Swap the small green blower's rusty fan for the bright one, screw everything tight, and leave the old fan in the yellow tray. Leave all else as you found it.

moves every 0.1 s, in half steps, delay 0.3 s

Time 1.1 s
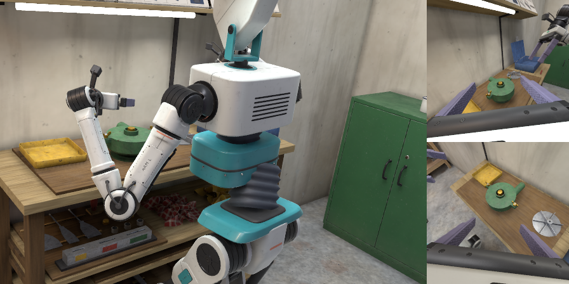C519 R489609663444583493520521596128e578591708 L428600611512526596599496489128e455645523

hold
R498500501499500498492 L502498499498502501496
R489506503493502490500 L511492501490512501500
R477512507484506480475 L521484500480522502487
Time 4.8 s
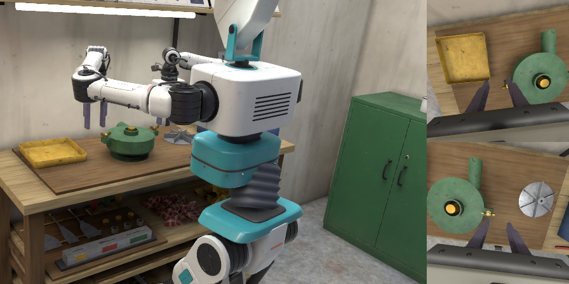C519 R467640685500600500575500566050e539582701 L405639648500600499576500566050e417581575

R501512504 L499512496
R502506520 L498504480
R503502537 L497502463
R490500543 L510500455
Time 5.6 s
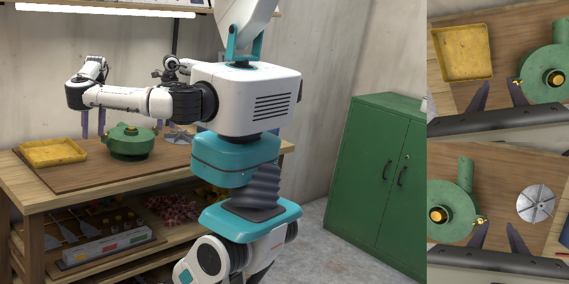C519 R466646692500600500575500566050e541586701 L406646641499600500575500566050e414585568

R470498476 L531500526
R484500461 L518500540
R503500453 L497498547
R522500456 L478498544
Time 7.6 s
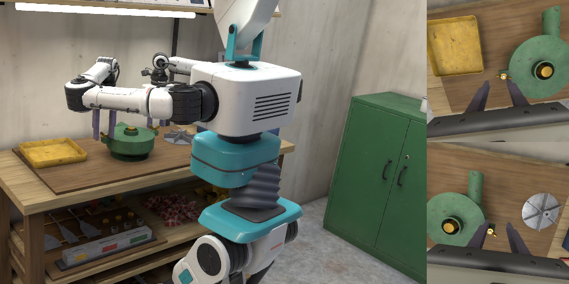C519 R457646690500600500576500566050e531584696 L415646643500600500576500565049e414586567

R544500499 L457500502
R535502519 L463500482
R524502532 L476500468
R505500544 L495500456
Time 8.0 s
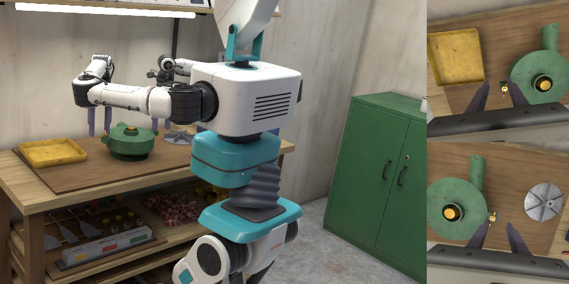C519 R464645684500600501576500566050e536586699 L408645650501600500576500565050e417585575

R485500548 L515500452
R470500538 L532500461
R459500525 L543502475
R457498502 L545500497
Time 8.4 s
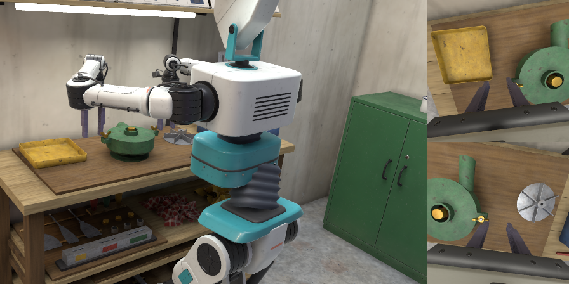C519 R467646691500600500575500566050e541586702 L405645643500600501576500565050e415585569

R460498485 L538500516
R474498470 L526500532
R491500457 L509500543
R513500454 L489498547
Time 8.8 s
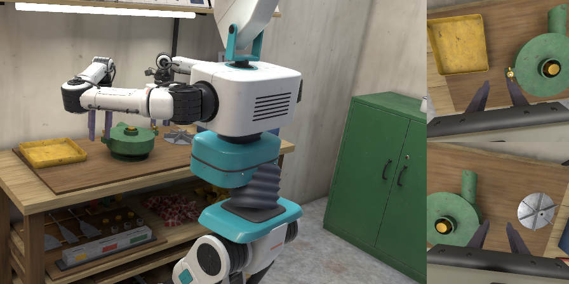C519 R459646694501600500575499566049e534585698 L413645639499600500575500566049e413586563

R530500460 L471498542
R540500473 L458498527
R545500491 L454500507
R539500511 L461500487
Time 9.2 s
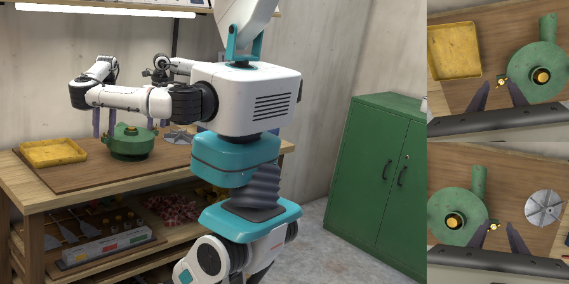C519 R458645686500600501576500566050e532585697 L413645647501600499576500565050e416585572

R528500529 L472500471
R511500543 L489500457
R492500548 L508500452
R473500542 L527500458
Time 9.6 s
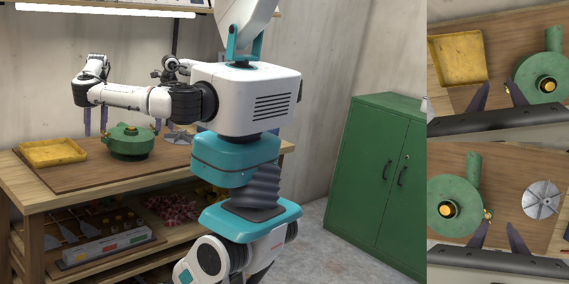C519 R467645685499600500575500566050e539586701 L405645648501600500576499565050e417584575

R460500527 L539500471
R457500509 L543500491
R460500491 L540500509
R474500474 L529500527
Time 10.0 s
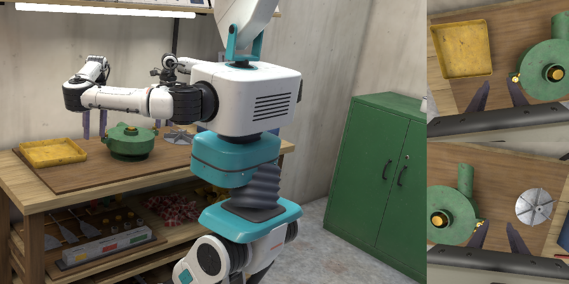C519 R464645694500600500576500566050e539585701 L408645639500600501576500565050e414585565

R487500464 L513500536
R494500475 L506500527
R497500490
R490500495 L508500506
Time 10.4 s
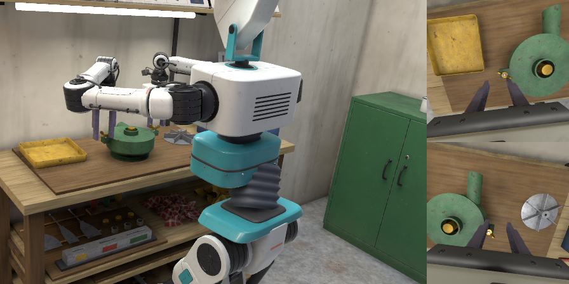C519 R456645691500600500575500566050e531584697 L415645642500600500576500565050e414586566

R484500488 L516500512
R496500480 L504500520
R514500477 L486500523
R514500485 L486500517
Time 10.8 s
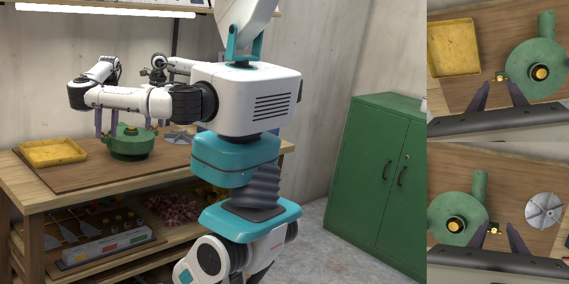C519 R455645688500600500575500566050e530584696 L417645645500600500576500565050e415586570

L495500506
hold
R499500498500500500497 L500500500500500500497
L500500500500500500497
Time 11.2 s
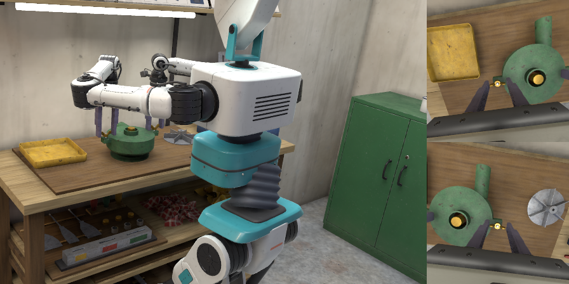C519 R456645684500600500576500566050e530585696 L415645649500600500576500565050e417585574

R500500500500500500497
hold
R500500500500500500497 L500500500500500500497
hold
R500500500500500500497 L500500500500500500497
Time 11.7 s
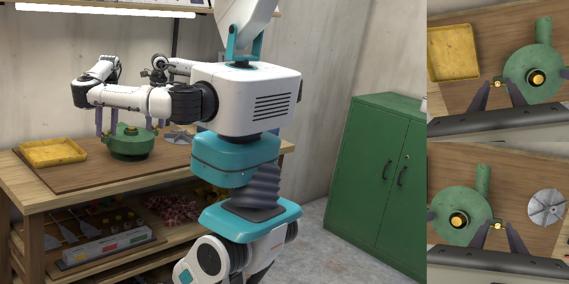C519 R456645684500600500576500565047e530585696 L416645649500600500576500565047e417585574

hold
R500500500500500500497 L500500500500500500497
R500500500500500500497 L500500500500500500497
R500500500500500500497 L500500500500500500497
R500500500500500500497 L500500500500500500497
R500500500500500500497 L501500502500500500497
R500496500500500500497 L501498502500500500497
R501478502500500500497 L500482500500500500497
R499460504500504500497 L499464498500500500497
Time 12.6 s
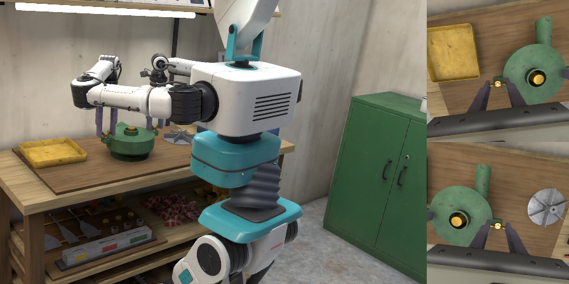C519 R456645684500600500576500565043e530585696 L415645649500600500576500565043e417585574

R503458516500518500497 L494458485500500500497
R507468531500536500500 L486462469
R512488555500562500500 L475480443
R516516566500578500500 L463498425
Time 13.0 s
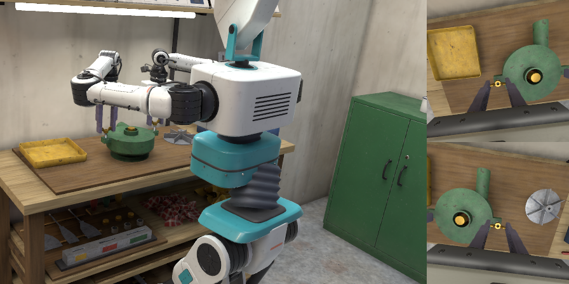C519 R456640685500600500578500563044e530583696 L415640649500600500576500565043e417583574

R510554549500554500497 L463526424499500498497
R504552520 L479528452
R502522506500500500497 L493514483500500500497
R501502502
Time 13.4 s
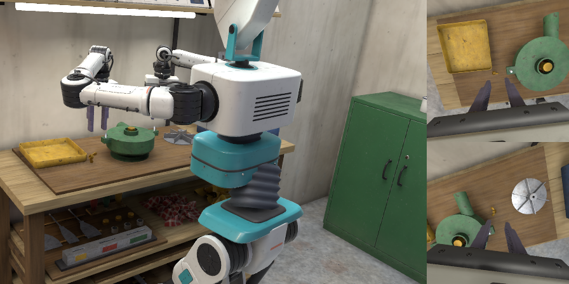C519 R459640697500600500598500521037e533581698 L409637635500600500576500565037e413582563

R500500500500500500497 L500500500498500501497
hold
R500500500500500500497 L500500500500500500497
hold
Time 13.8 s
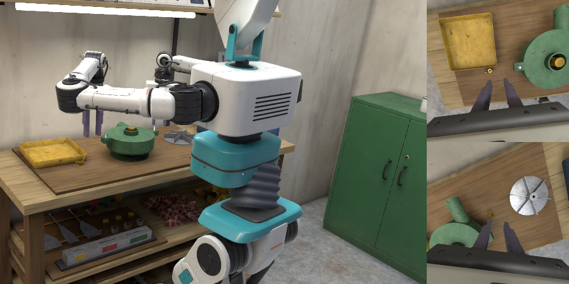C519 R459645698500600500598500519031e534585698 L407640631500600501576500565031e412584556

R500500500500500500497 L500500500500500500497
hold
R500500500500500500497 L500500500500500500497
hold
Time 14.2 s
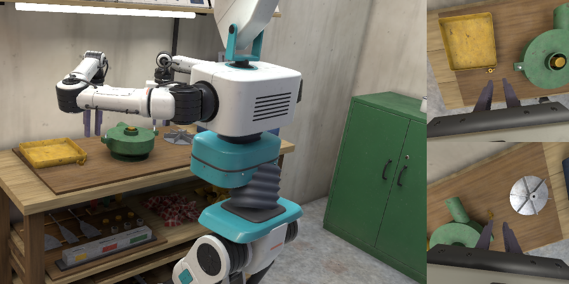C519 R459645698500600500598500519025e534585698 L407640631500600500576500565025e412584557

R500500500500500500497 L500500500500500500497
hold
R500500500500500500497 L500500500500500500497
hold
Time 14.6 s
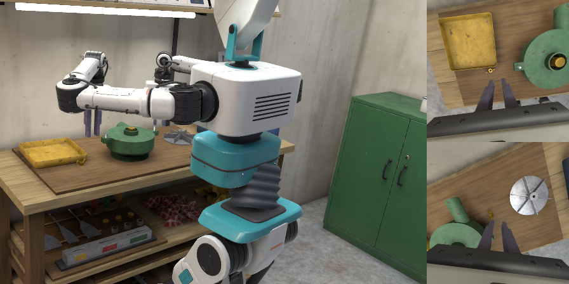C519 R459645698500600500598500519019e534585698 L407640631500600500576500565019e412584557

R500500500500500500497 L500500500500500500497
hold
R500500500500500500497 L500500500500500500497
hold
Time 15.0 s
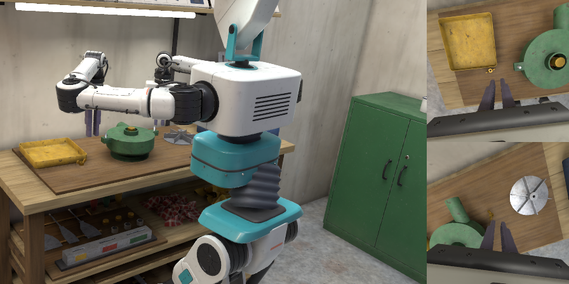C519 R459645698500600500598500519013e534585698 L407640631500600500576500565013e412584557

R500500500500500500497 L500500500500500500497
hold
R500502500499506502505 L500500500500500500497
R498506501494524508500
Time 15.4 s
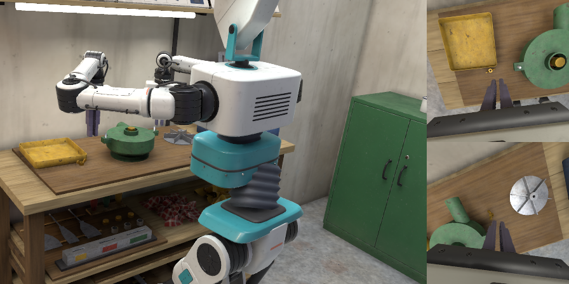C519 R459645698500600500598500519004e534585698 L407640631500600500576500565003e412584557

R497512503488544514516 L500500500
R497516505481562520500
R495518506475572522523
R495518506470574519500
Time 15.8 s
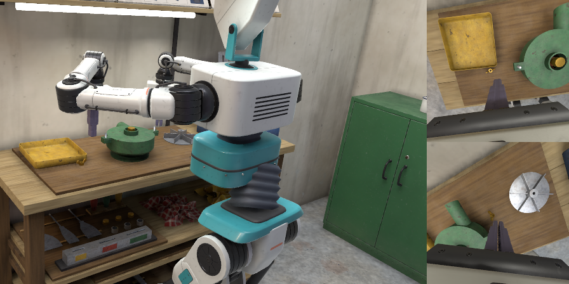C519 R459646698496600497600505506004e536586699 L407640631500600500576500565000e412584557

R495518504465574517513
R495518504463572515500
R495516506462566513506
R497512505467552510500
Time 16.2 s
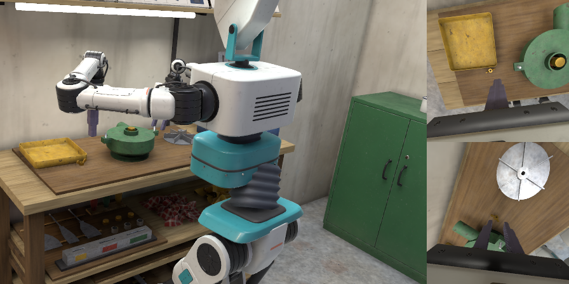C519 R458650699475596485586514451043e547593703 L407640631500600500576500565000e412584557

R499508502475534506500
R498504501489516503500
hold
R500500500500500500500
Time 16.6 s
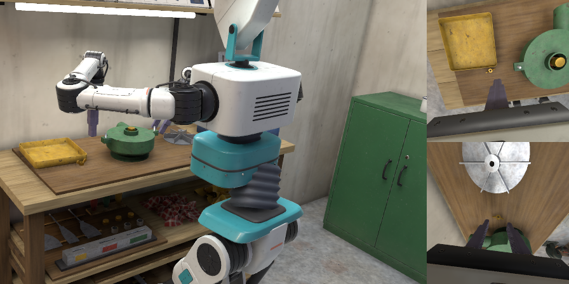C519 R457653700459588476555503416052e558600704 L407640631500600500576500565000e412584557

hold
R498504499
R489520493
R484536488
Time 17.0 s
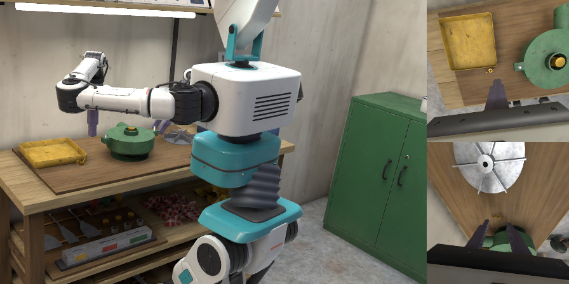C519 R457653701457587475551500414052e560601704 L407640631500600500576500565000e412584557

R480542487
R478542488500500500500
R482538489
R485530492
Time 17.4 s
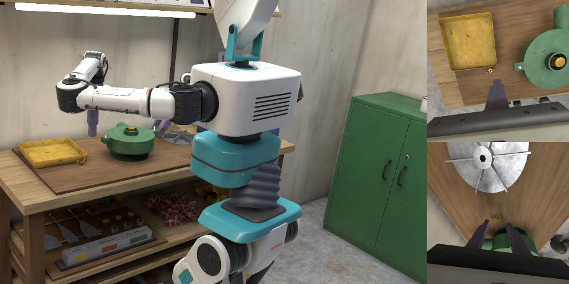C519 R454659699457587475551500414052e558603703 L407640631500600500576500565000e412584557

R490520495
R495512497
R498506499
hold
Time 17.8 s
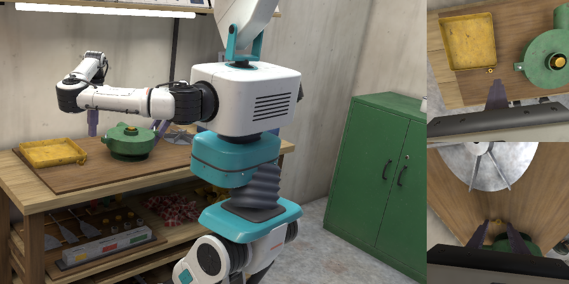C519 R450666696457587474551500414052e554606701 L407640631500600500576500565000e412584557

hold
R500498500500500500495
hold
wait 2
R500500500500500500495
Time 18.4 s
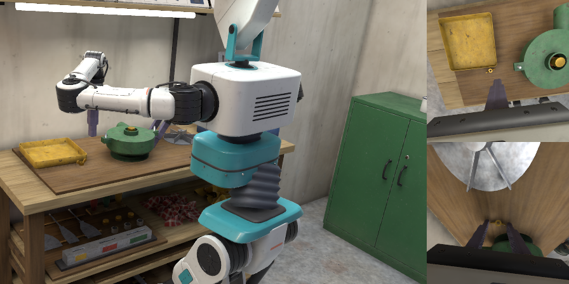C519 R450667696457587475551500414052e553607700 L407640631500600500576500565000e412584557

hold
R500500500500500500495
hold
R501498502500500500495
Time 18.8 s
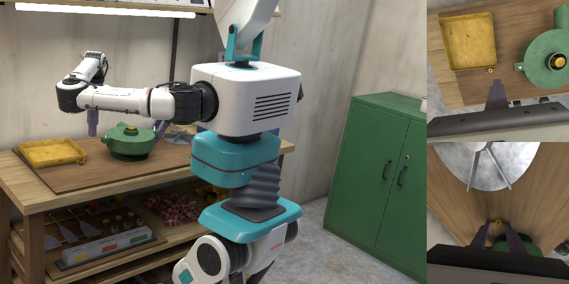C519 R450667696457587475551500414043e553607700 L407640631500600500576500565000e412584557

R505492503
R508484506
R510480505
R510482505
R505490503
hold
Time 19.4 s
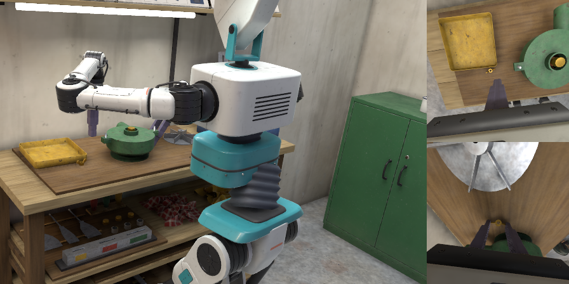C519 R451665697457587475551500414043e554606701 L407640631500600500576500565000e412584557

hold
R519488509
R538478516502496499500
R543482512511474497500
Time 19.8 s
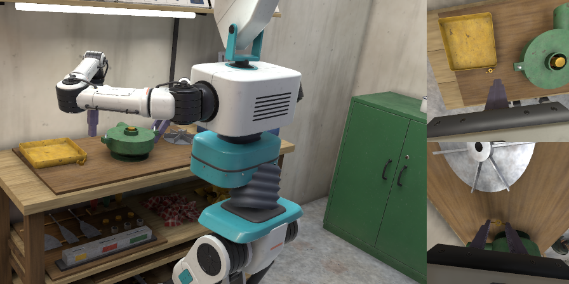C519 R452663698457587475551500414043e555605701 L407640631500600500576500565000e412584557

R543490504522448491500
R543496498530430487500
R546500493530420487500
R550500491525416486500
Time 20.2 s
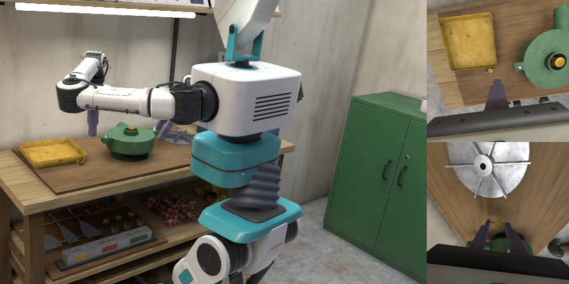C519 R459660700460588475558503419043e559603703 L407640631500600500576500565000e412584557

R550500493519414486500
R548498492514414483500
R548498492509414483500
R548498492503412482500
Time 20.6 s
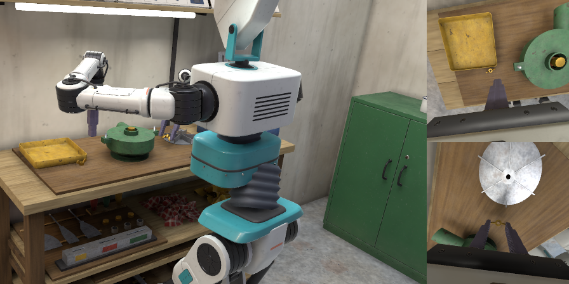C519 R469659699483596478594509466043e555598704 L407640631500600500576500565000e412584557

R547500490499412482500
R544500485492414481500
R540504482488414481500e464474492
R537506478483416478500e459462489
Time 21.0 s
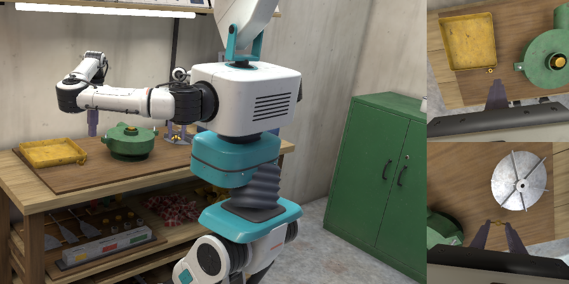C519 R480659697509598482594497533043e548594703 L407640631500600500576500565000e412584557

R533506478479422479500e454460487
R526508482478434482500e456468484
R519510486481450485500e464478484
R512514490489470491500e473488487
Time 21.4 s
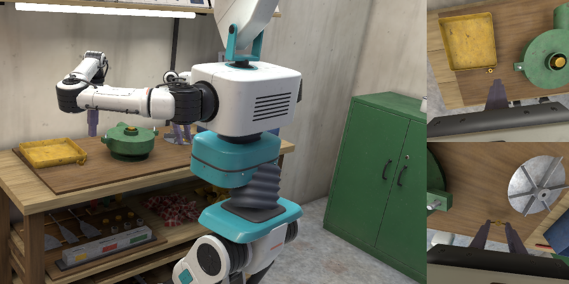C519 R489660693534593488553491584043e540589701 L407640631500600500576500565000e412584557

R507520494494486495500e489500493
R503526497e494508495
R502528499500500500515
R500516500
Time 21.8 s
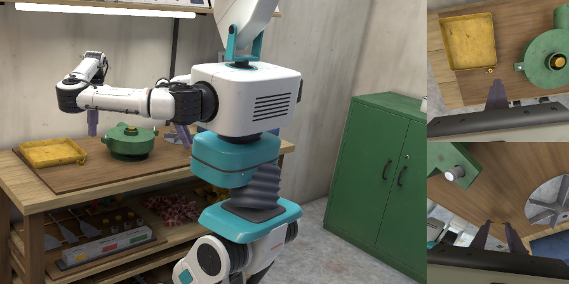C519 R493662690549587493516499599043e533584698 L407640631500600500576500565000e412583557

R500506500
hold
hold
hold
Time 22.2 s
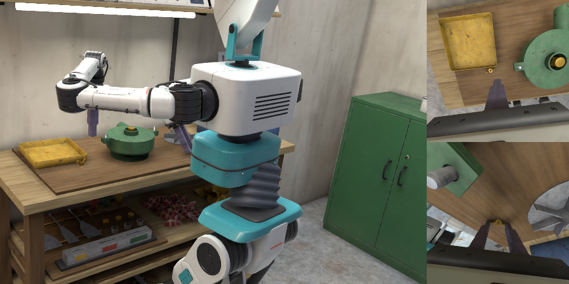C519 R494667690550586493514500599043e532586697 L407640631500600500576500565000e412583557

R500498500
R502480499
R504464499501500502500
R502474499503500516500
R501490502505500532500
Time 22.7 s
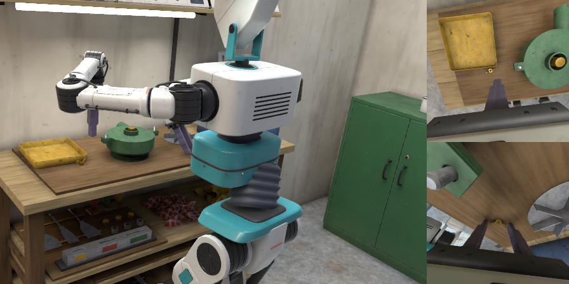C519 R494667690550586493514500599058e532585697 L407640631500600500576500565000e412583557

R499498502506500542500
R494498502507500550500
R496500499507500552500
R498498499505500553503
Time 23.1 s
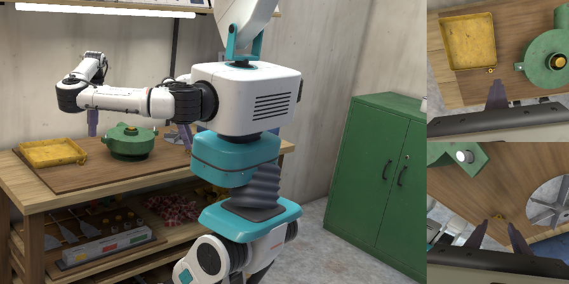C519 R495662690538592495514499599058e541581702 L407640631500600500576500565000e412583557

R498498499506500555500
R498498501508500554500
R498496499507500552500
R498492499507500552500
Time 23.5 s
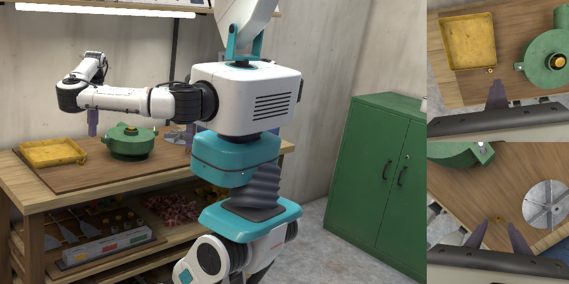C519 R494662690500600501514499599058e565579708 L407640631500600500576500565000e412583557

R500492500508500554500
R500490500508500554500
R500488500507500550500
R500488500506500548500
